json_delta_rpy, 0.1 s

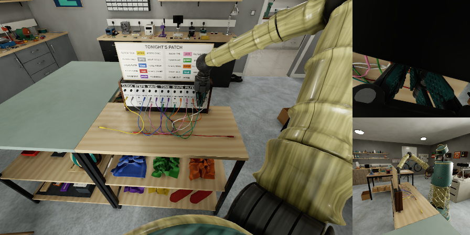R 617 -602 122, 1 0 -100, -65 -76 -1, 8. Base. Head -37 40. Camera 118 -52 622, 61 -46 -65, -60 -80 0

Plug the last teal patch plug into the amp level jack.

{"arm": {"position": {"x": 1.0, "y": -0.8, "z": -0.2}, "grip": 0.00}}
